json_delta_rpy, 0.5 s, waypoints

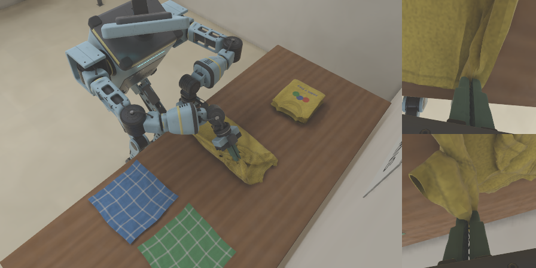R 754 -66 891, 64 0 -77, 7 100 6, 4. L 438 -34 837, 5 -13 -99, -3 -99 13, 2. Base. Camera 1061 -679 1903, -39 47 -79, 74 67 4

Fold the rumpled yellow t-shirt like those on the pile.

{"right": {"position": {"x": 3.4, "y": 58.8, "z": -3.8}, "rotation": {"roll": 1.0, "pitch": -0.2, "yaw": 0.0}, "grip": 0.05}, "left": {"position": {"x": 1.8, "y": 30.5, "z": -2.7}, "rotation": {"roll": -3.1, "pitch": 0.1, "yaw": 0.0}, "grip": 0.01}, "base": {"forward": 0.1, "left": 0.2, "turn_left": 0.0}}
